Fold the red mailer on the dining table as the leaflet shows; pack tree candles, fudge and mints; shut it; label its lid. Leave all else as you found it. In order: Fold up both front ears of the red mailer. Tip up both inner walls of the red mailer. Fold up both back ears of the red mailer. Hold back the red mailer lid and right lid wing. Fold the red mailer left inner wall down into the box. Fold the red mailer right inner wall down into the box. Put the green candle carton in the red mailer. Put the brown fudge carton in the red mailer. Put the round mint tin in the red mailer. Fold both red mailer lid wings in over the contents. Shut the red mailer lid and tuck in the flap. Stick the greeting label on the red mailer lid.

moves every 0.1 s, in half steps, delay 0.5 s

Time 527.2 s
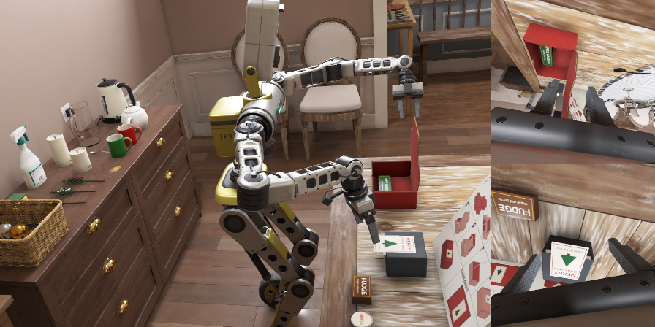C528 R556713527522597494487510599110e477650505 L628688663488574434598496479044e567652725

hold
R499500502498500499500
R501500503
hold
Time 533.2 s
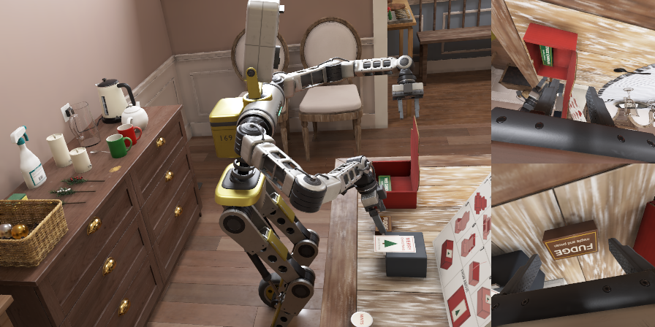C528 R578733567533594492524500597110e516664516 L628688663488575434598496479044e567653725

hold
hold
hold
R500500500500500500497
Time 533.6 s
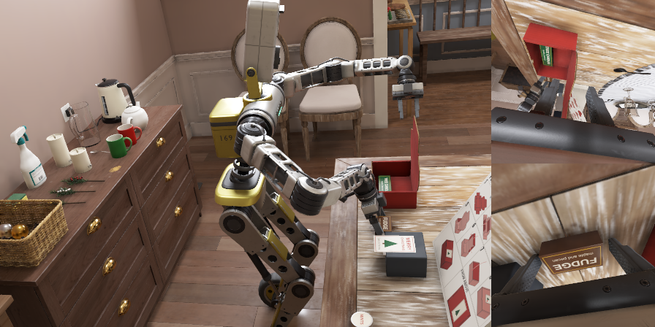C528 R578739567533594492524500597110e516667517 L628688663488575434598496479044e567653725

R500500500500500500497
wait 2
R500450500
R502402501
R503386507
R508396517
R522426550e547468524
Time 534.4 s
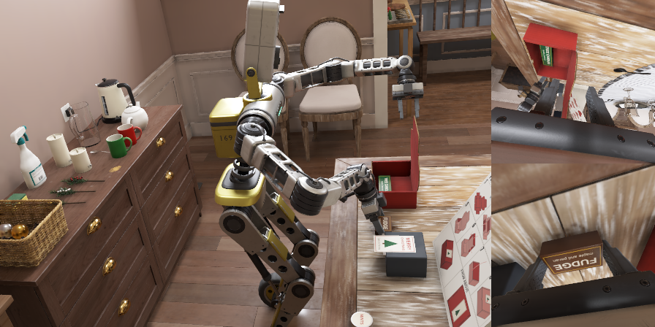C528 R578739566533594492524500597083e516667517 L628688663488575434598496479044e567653725

R536460584e579484552
R543484598e588498570
R546496602500498500500e583504578
R545500603e573506582
